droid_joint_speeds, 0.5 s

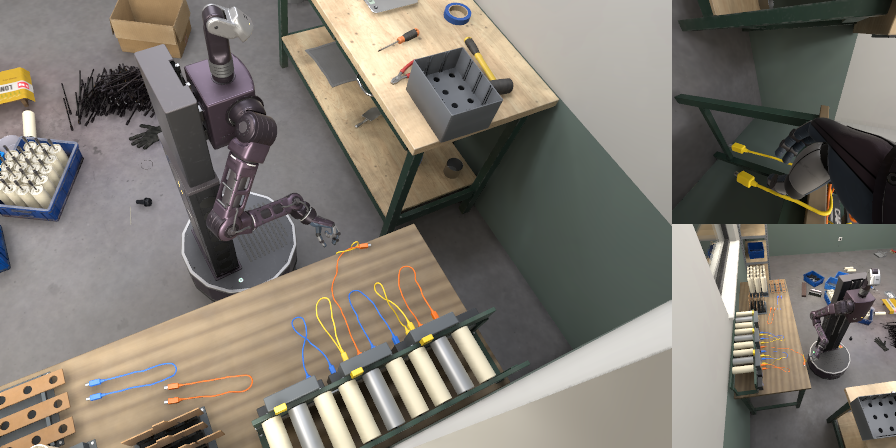R joints -42 19 3 117 -45 -57 26, 216 -385 683, -12 -74 -66, 99 -16 0, 21, tips 12 22 104, 20 56 105, 5 56 105, -8 34 55, -18 33 50. Torso joints 630. Base. Camera -258 -1017 2232, 30 39 -87, 86 -50 8

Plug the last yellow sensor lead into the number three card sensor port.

[-0.01, 0.03, 0.01, -0.30, -0.32, 0.26, 0.22, 0.74, 0.000, 0.000, 0.000, 0.000, 0.000, 0.000, 0.000, 0.000, 0.000, 0.000, 0.000, 0.000, 0.000, 0.000, 0.000, -0.001, 0.000, 0.000, 0.000]
